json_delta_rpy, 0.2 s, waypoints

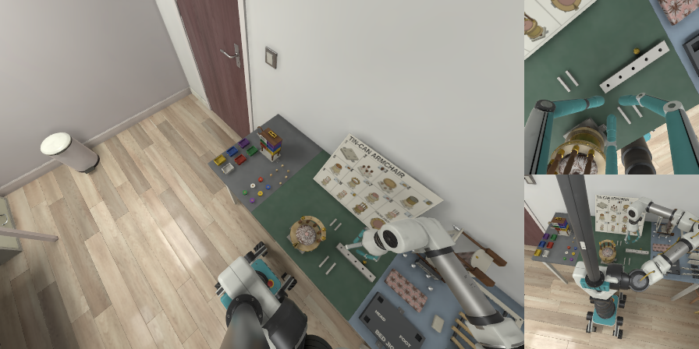R 442 -152 955, 0 0 -100, -91 -42 0, 26, tips 0 -19 199, 17 9 199, -17 10 199. Base. Camera 114 39 1772, 30 33 -89, 74 -68 -1

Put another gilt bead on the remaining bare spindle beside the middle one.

{"arm": {"position": {"x": 18.0, "y": -46.6, "z": -41.2}, "rotation": {"roll": -0.2, "pitch": -0.3, "yaw": -10.0}, "thumb": {"thumb_x": 0.0, "thumb_y": 0.6, "thumb_z": 0.3}, "index": {"index_x": -0.2, "index_y": -0.1, "index_z": 0.1}, "middle": {"middle_x": 0.5, "middle_y": -0.5, "middle_z": -0.1}}}
